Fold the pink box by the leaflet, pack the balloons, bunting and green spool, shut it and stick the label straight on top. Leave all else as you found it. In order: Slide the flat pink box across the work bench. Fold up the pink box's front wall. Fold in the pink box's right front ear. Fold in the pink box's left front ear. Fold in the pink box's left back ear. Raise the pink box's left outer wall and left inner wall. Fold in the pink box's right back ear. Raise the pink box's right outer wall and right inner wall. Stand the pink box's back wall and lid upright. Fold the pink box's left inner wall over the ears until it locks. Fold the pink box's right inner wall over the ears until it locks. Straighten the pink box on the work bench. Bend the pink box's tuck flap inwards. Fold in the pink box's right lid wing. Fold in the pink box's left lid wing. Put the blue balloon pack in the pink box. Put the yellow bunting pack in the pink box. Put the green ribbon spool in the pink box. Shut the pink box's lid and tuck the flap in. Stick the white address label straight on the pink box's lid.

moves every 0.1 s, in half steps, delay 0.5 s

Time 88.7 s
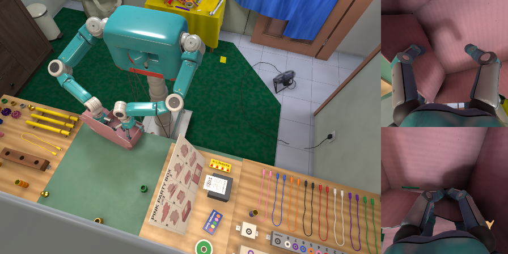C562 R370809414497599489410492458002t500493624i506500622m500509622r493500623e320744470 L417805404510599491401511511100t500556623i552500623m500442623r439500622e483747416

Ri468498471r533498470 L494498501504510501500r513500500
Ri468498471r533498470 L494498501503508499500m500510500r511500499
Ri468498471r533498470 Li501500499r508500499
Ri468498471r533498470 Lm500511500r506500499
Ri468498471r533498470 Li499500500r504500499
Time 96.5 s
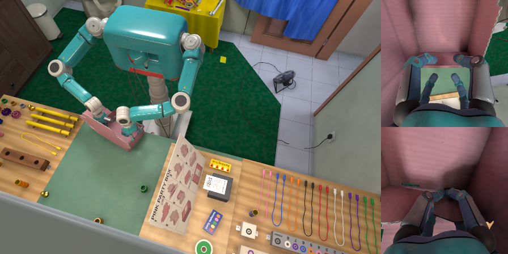C562 R370809415497599490409493458002t500493624i506500622m500509623r493500623e320744470 L421792392500600500476500597045t500530623i527500623m500472623r472500623e491734407

Ri467497469r534497468 Lt500494500i495500500m500505500r506500500
Ri467497469r534497468 Lt500494500i495500500m500505500r506500500
Ri467497469r534497468 Lt500494500i495500500m500505500r506500500
Ri467497469r534497468 Lt500494500i495500500m500505500r506500500
Ri467497469r534497468 L499504502t500494500i495500500m500505500r506500500
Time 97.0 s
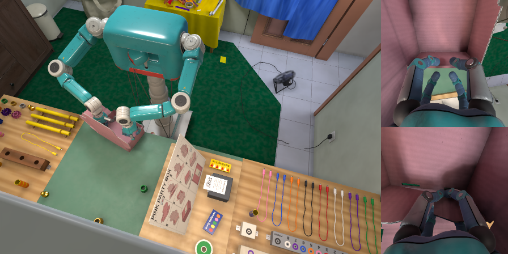C562 R370809415497599490409493458002t500493624i506500622m500509623r493500623e320744470 L421792392500600500476500597030t500521623i520500623m500478623r478500623e491734407

Ri467497469r534497468 Lt500495500i495500500m500506500r506500500
Rt500516490i474498480m500480488r526498480 L500506500i495500500m500506500
R499510504t500505497i492499495m500494497r509499495 L500514500t500497498i496500498m500505498r505500497
R501510503t500499500i501500500m500501500r499500500 L501522503t500492496i489500494m500511494r512500494
R503508502t500498500i502500500m500502500r498500500 L501526503t500499500i499500500m500501500r501500500
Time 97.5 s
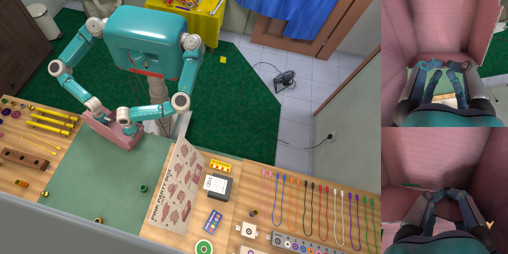C562 R370809415497599490409493458002t500493624i506500622m500509623r493500623e320744470 L421792392500600500476500597014t500512624i514500623m500485623r486500624e491734408

R505506503t500497500i504500501m500503500r497500500 L501532503t500501501m500500501
Rt500495499i504500500m500504500r496500500 Lm500499502
Rt500489499i512500501m500510500r489500500 Lr499500502
Rt500489498i510500501m500510500r488500500 Lm500499503r498500503
Rt500493499i507500501m500506500r487500500 L499526502
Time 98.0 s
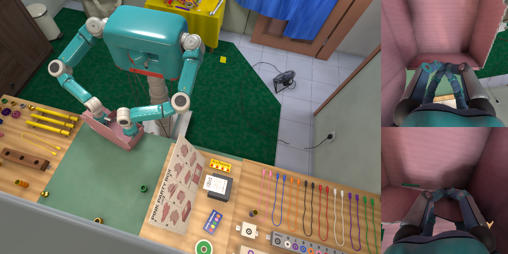C562 R370809415496599490409493458006t500491624i507500622m500511623r491500623e320744470 L421794392500600500476500597001t500507622i508500622m500493622r493500622e491735408

Rt500499500m500500501r489500501 L499524502
R498498499m500498500r491500501 L499524502m500498503
R496476499r493500502 Lr497500502
R494448501t500501500r496500502 L501524503m500497502
R497428505m500499500r504500501 Lr496500502
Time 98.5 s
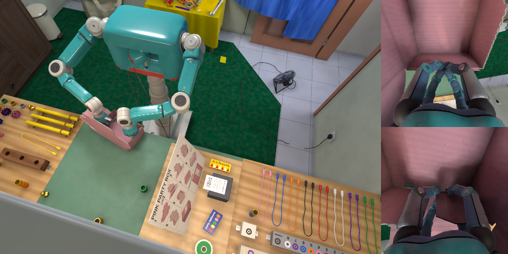C562 R371809415497600491409493459026t500480623i517500623m500520623r484500622e321744469 L421794392500600499476501597003t500509624i509500624m500493622r493500622e491735408

R500420512t500494500i507500500m500506500r501500500 Lm500496502
R498416518501500496500t500485500i515500500m500515500r492500499 Lr495500503
R491418528497502491500t500478500i523500500m500522500r482500499 Lm500495503
R479428546493504481500t500474500i527500500m500527500r475500500
R466442563491504473500t500480500i522500500m500521500r479500500 Lr494500503
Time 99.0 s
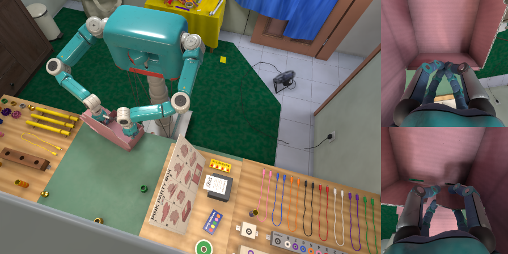C562 R370801416497600491409493459025t500481623i518500623m500519623r474500623e319741469 L421794392500600499476501597002t500509624i510500624m500493623r493500623e491735408

R453464567489506466500 Lm500494503
R443486565488506463500
R431516555488506461500 Lm500493504r493500504
R423540545488506461500
R415556538486506462500m500501500
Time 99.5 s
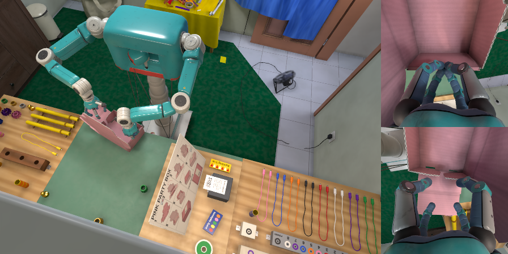C562 R368780425507599488408501460072t500456624i542500623m500542624r458500623e310730476 L421794392500600500476500597002t500509624i510500624m500493622r493500622e491735408

R413562534486506462500 Lr492500504
R415564531485506464500 Lm500492504
R422560528488506468500
R444546523490504475500
R466530516494502484500 Lm500491504r492500504
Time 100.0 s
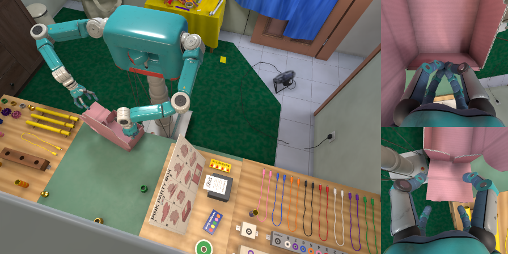C562 R351781440540589476412530464089t500448623i551500623m500551623r449500623e296721512 L421794392500600499476501597003t500509624i510500624m500493622r493500622e491735408

R485514505497500493500
R496506499499500497500 Lr492500505
Lm500492505
hold
hold
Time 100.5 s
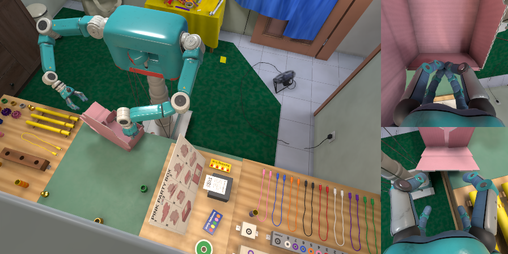C562 R332794446561571465421551464089t500448623i552500623m500551623r449500623e297724530 L421794392500600499476501597003t500509624i510500624m500493623r492500623e491735408

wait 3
Lr491500504
hold
Lm500491503
hold
hold
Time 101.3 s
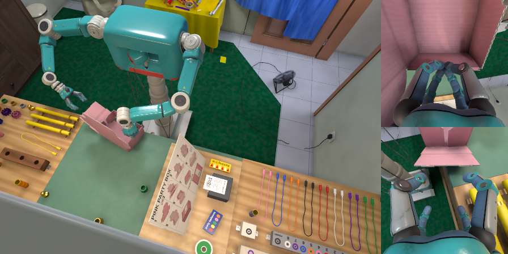C562 R331795447563569464422552464089t500448623i552500623m500551623r449500623e298726531 L421794392500600499476501597003t500509624i509500624m500492624r492500623e491735408

Lr491500504
hold
Lm500492504
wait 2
R503510499t500505500i495500500m500496500r505500500
R506518499
R507522497i495500500m500496500r505500500
R505522496i495500500m500495500r505500500 Lm500493504
R507524497500502500500t500501500
R513524494t500502500
R524526485t500500499i499500500m500499500
R534526477t500502500i496500500m500496500r504500500
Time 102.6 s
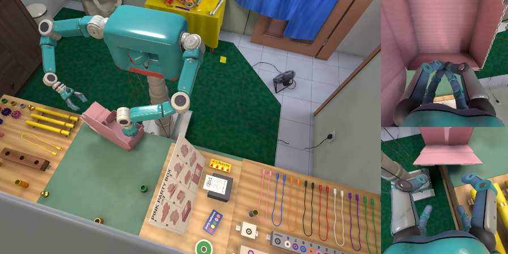C562 R332797447563569464422552464082t500452623i548500623m500548623r452500623e298727531 L421794392500600499476501597004t500509624i509500624m500492623r492500623e491735408

R532518480t500499500i499500500m500499500r501500500
R522506485t500497500i504500500m500504500r496500500
R511496490t500494500i509500500m500508500r491500500
R507490493m500508500r491500500 Lr491500504
R506488494
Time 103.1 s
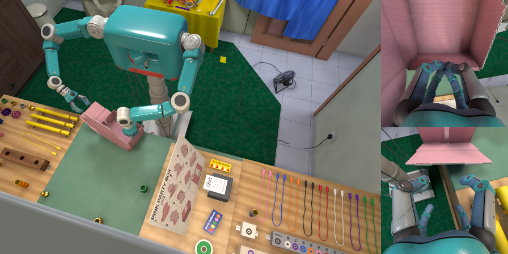C562 R336803444563569463422552465077t500454623i544500623m500545623r456500623e299733529 L421794392500600499476501597004t500509624i509500624m500492623r492500623e491735408

R508486496
R515478488
R526472481
R533472476 Lr490500504
R536476474
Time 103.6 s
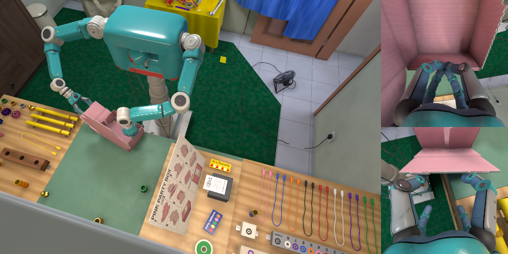C562 R341802442563569463422552465087t500449623i550500623m500550624r450500623e299735526 L421794392500600499476501597004t500509624i509500624m500492623r492500623e491735408

R538478475
R538480475
R536480474
R538480475
R538484475
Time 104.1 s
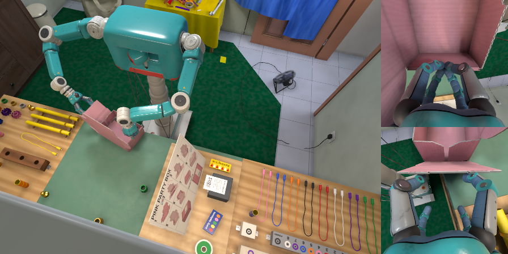C562 R347795438562569463422552465089t500449623i551500623m500551623r449500623e298732523 L421794392500600499476501597004t500509624i509500624m500492623r492500623e491735408

R539488473
R540494471t500499500
R542500473
R542506473
R541514474
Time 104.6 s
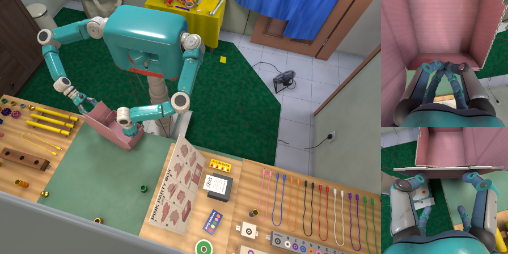C562 R358789432562569464422552465089t500449623i551500623m500551623r449500623e298732516 L421794392500600499476501597004t500509624i509500624m500492623r492500623e491735408

R537522476
R533530479502502501500r501500500
R528536483504502505500t500507500i490500500m500491500r510500500 Lm500492503
R520538487508500513500t500513500i481500499m500482499r519500499
R513536492514498519500t500521497i469500495m500471495r529500495
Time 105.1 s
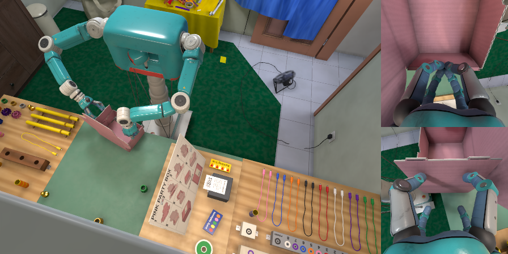C562 R369788425563569464422552464089t500448623i551500623m500551623r449500623e300736507 L421794392500600499476501597004t500509624i509500624m500492623r492500623e491735408

R508532496518498524500t500526494i460500489m500465489r535500489 Lm500492504
R508522496519500526500t500494500i505500500m500510500r490500500 Lr490500505
R513512494519500526500t500491502i511500502m500513502r487500502
R516510494517500525500t500485503i518500503m500521503r479500503
R509510494517500528500i512500502m500510502r489500502
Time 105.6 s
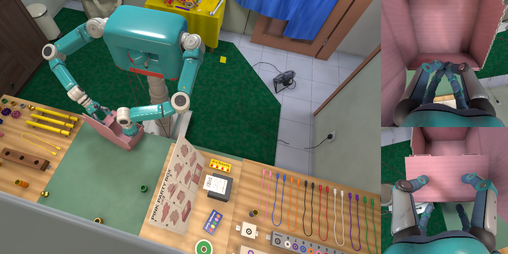C562 R376796420558574466419548467071t500457623i546500623m500541623r460500623e304742498 L421794392500600499476501597004t500509624i509500624m500492623r492500623e491735408

R503510495519500526500i508500501m500503501r498500501
R503510495519500526500m500498500
R504516498517498528500t500504499i495500499m500495499r505500499
R503518499517498528500t500507500i487500499m500491499r509500499 Lr489500505
R503514499512500518500
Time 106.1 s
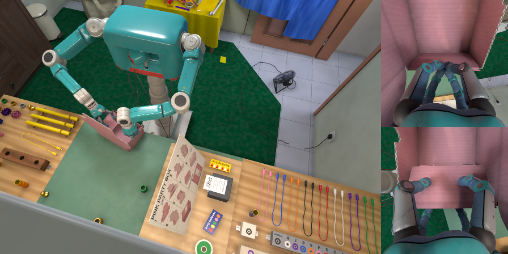C562 R378800420537590479409531472071t500458623i544500623m500543623r456500623e309742485 L421794392500600499476501597004t500509624i509500624m500492623r492500623e491735408

R500508500t500507500i489500499m500492499r508500499
Rt500506499i491500499m500494499r506500499
Ri492500499 Lm500492505
Rt500506499i491500499m500495499r505500499
Rt500504500i495500500m500497500r503500500
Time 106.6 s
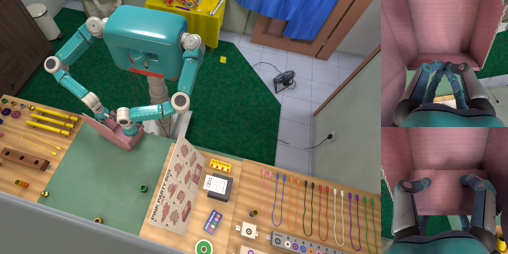C562 R378802419513599493404511475065t500461623i544500623m500540623r459500623e317740472 L421794392500600499476501597004t500509624i509500624m500492623r492500623e491735408

Rt500502500i497500500m500499500r501500500 Lr489500505
Rt500500501i499500500
Rt500499500i500501500m500501500r499500500
R500508500504500505500
R500518500508500513500t500501500m500499500r501500500
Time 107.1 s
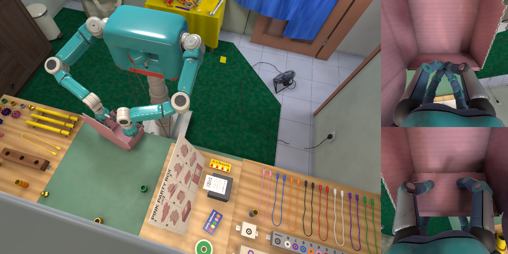C562 R378803420512599494404510475054t500467622i537500623m500534622r465500622e318740470 L421794392500600499476501597003t500509624i509500624m500492623r492500623e491735408

R500526500511500517500t500506499i490500498m500492499r508500499
R497526501507500514500 Lr490500505
R496522502504500508500t500506499m500493499r508500499 Lm500491504
R496514502502500504500t500506499i493500499m500493499r508500499
R496510502t500507498i493500499m500492498r508500498
Rt500507499i492500499m500491498r509500498
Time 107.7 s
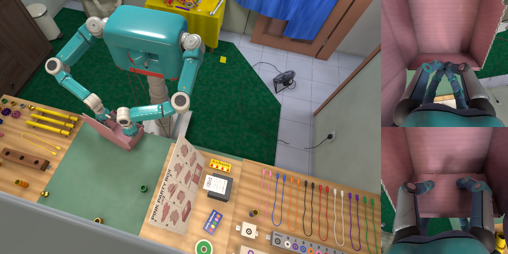C562 R378804420508600497403507476055t500466623i538500623m500535622r464500622e319740468 L421794392500600499476501597003t500509624i509500624m500492623r492500623e491735408

R496506502t500508498i490500498m500491497r509500497
R494508501t500508498i489500497m500490497r510500497 Lm500491503
R493508503t500509497i487500496m500489496r511500496
Rt500509497i486500496m500488496r512500496
R493508503t500510496i485500495m500488496r512500496
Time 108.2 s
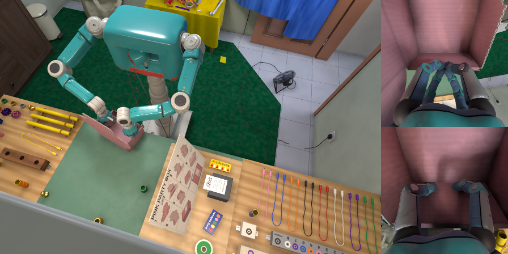C562 R377808420501600501403501476039t500473622i529500621m500526621r473500621e322741466 L421794392500600499476501597003t500509624i509500624m500492624r492500624e491735408

R491508503t500511496i484500494m500487495r513500495 Lr489500504
Ri483499494m500486495r514499495
R491508503t500512495i481499493m500486494r514499494 Lm500493503
R489508505t500513494i480499492m500485493r515499494
Rt500514494i479499491m500484493r515499493
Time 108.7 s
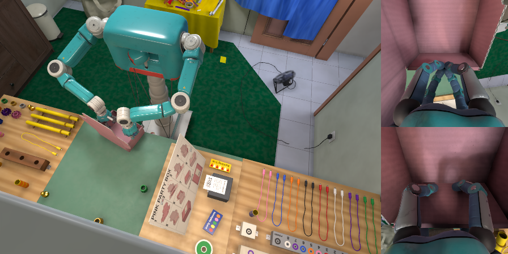C562 R377808421501600500403501476035t500475622i528500622m500524621r475500621e322741467 L421794392500600499476501597004t500509624i509500624m500491623r492500623e491735408

R489508505t500515493i477499490m500484492r516499492
R489508505t500515493i477499489m501484492r516499492
R488508504t500515493i478499490m501485492r515499493
Ri480498490m501486493r514498494 Lm500494504
Rt500512494i482498491m501487493r512498494
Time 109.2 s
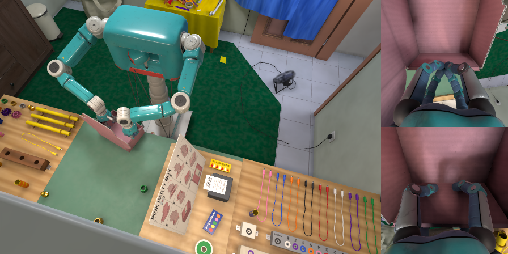C562 R376808421502600500403502475033t500475622i528500622m500522621r477500621e321741467 L421794392500600499476501597005t500509624i509500624m500491623r492500623e491735408

Rt500515494i480498490m501484493r515498493
R497502501t500514494i482498491m501484492r515498492
Ri481498489m501483491r516498491
Rt500514492i480498488m501483490r517498490 Lr490500505
R497508501i480498488m501483490r517498490
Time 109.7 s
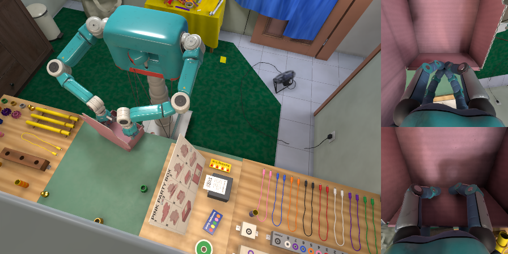C562 R375809421501600500403501475017t500483619i518500619m500514617r486500618e321741468 L421794392500600499476501597005t500509624i509500624m500491623r492500623e491735408

R497512501i480498487m501483489r517498489
R497516501i480498487m501483489r517498489 Lm500494503
Ri480498487m501483489r517498489
R497518501t500513492i479500487m500481488r519500488
hold
hold
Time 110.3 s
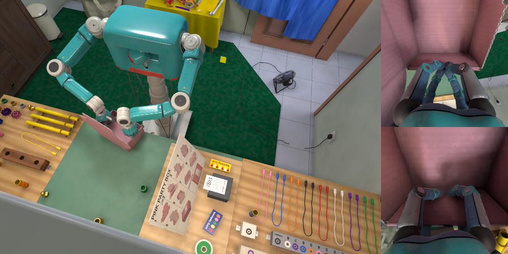C562 R375809422501600500403501476011t500487619i514500619m500512618r488500618e321741468 L421794392500600499476501597004t500509624i509500624m500492623r492500623e491735408

Ri480500487m500482488r518500488
R500516500t500507496i486500493m500488494r512500494 Lm500495503
Rt500496501i500500501m500503501r498500501
Rt500488504i511500504m500513505r487500505
R500516500t500486504i513500504m500516505r485500505 Lr490500504
Rt500487504i514500504m500515505r485500505
Rt500495501i508500502m500507502r493500502
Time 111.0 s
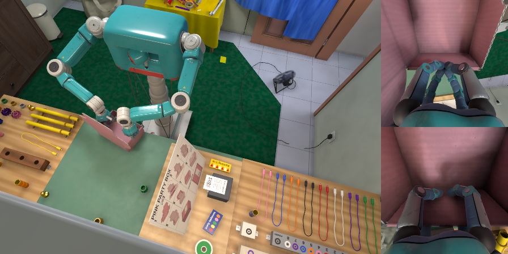C562 R375809422500600500403501476011t500487619i514500619m500512618r488500618e321741468 L421794392500600499476501597004t500509624i509500624m500491623r492500623e491735408

R501496498i502500500
R499472497t500501500i499500500m500499500r501500500
R499446497t500501500
R499434497
R499434497t500505500i496500500m500496500r505500500
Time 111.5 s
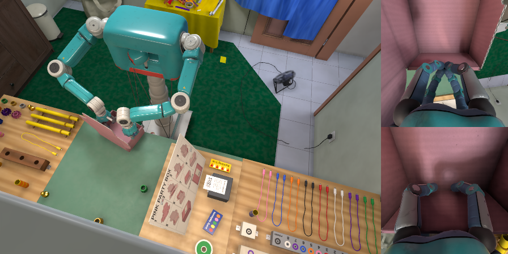C562 R375811422501600501403501476040t500472623i527500623m500526623r474500623e321742468 L421794392500600499476501597004t500509624i509500624m500492623r492500623e491735408

R499444497t500506500i495500500m500495500r506500500 Lm500495502
R499456497i495500500m500495500r506500500
R501476496t500506500i495500500m500495500r506500500
R502492494t500505500i495500500m500495500r506500500
R502500494t500505500i495500500m500495500r506500500
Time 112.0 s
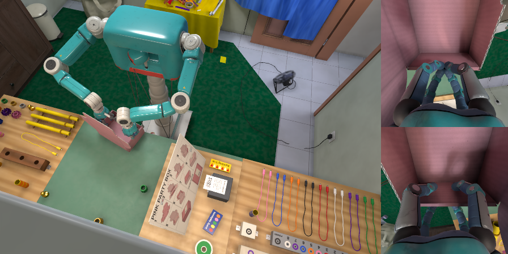C562 R375799421501600500403501476040t500473623i527500623m500526623r474500623e319737467 L421794392500600499476501597004t500509624i509500624m500492623r492500623e491735408

R502502494t500506500i494500500m500495500r506500500 Lr491500504
R502502494t500505500i494500500m500494500r506500500 Lm500496503
R502500494t500506500i494500500m500494500r506500500
Rt500506500i494500500m500494500r506500500
Ri494500499m500494499r504500499
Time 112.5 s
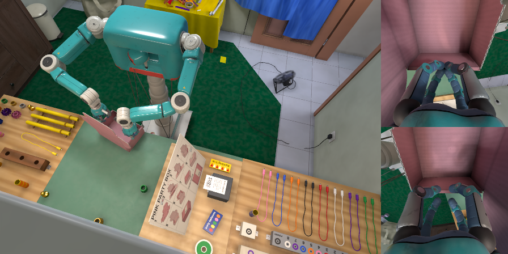C562 R375790421501600501403501476024t500482623i520500623m500520623r482500624e318732466 L421794392500600499476501597004t500509624i509500624m500491623r492500623e491735408

Rt500503498i495500497m500495497r506500497
Rt500508496i488500494m500488494r513500493
R500506500t500501500i498500500m500498500r501500500
R500512500t500500501 L502526504r491500505
R500520500 L502528504
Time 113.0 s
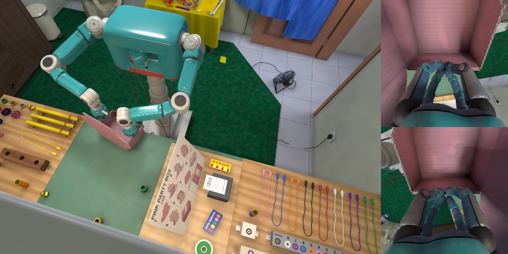C562 R375790420501600501403501476008t500490624i512500624m500512624r490500624e319731465 L421794392500600499476501597004t500509624i509500624m500492623r492500623e491735408

R500522500
R499524502i499500500 L503532502r491500504
R499528502500498500500
R499534502 L502534504
Rm500500501
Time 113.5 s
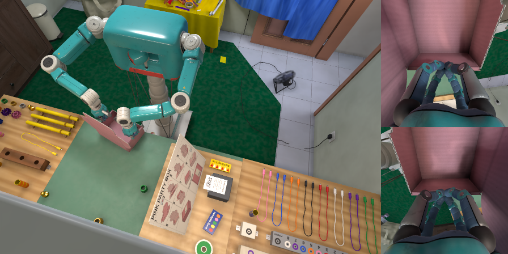C562 R375791420501600501403501476003t500492624i509500623m500509623r492500624e319732465 L421794392500600499476501597004t500509624i509500624m500492623r492500623e491735408

R499532502 Lm500496502
Lr492500504
hold
Rm500500502r499500502 L502534501
hold
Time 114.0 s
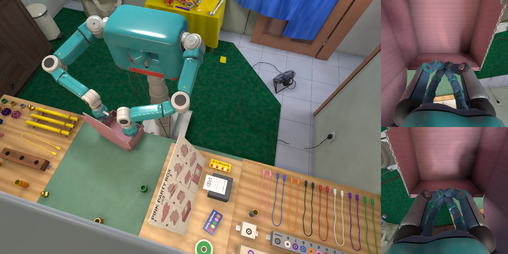C562 R376793420500600500403500475003t500492624i509500624m500508622r492500622e319733465 L421794392500600499476501597004t500509624i509500624m500492623r492500623e491735408

Lm500497503
hold
R499530502m500500502 L503530502
R499526502 L503526502
R499522502r499500502 L503520502
R497518501 L501516503r492500504
R494518498 L499516502503498499500
R488518497501496498500 L495516504503496499500
R479518491501494498500m500501501r498500501 L489516505503494499500m500496501
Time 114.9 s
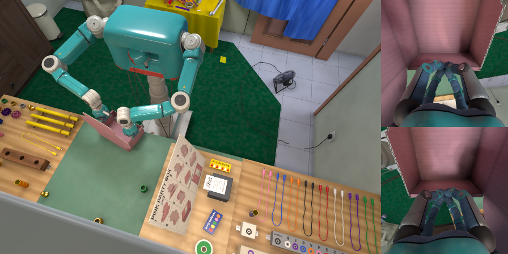C562 R376792420500600500403500475003t500492624i509500624m500508623r492500623e319733465 L421794392500600499476501597004t500509624i509500624m500492623r492500623e491735408

R472518489501492498500m500502501 L482516505502492501500
R464518486500490500500m500502500 L477516506502490501500m500497501r494500503
R459518485502490501500 L473518509502490501500m500500499r497500502
R459518483502488501500 L471518507502488501500m500503499
R457518481500486500500 L471518505502486501500r499500501
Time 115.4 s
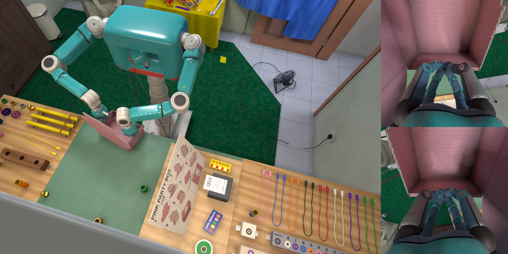C562 R375792419501600500404501473001t500491624i509500624m500506623r492500623e319733465 L421794392500600500474501596004t500509624i509500624m500492624r491500624e490735408

R455518480500486500500 L468518505502486501500m500502499r500500501
R455518480499488502500 L468518505502488501500r501500500
R457518481499488502500 L470518506501488503500r502500500
R462520482500488500500 L470518506501488503500r502500500
R465520484502488501500r498500502 L471516505501488503500r502500500
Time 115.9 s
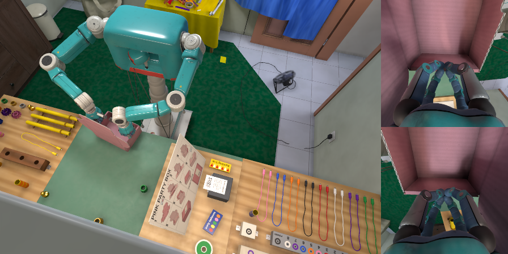C562 R367792415501600501407502463002t500492624i509500624m500507623r492500623e317731467 L415793393501600500464500593005t500509624i509500624m500490624r487500625e485734409

R467520485502490501500 L473516504502490501500r502500500
R472520489500492500500 L479514503500492500500
R479520496r497500502 L488506500500494500500r501500500
R484520499501498503500r496500502 L493504500499496502500
Lr501500499
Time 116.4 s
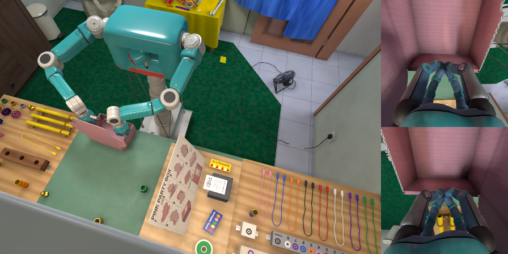C562 R358792410501600500412501453002t500492624i509500624m500507622r492500623e315729468 L408794394500600500454500589004t500509624i509500624m500491623r490500624e478734412

Ri498500499m500502501r495500503
hold
Rr495500503
Ri497500499r494500503
R491504503501502498500t500492499i506500499m500510501r485500503
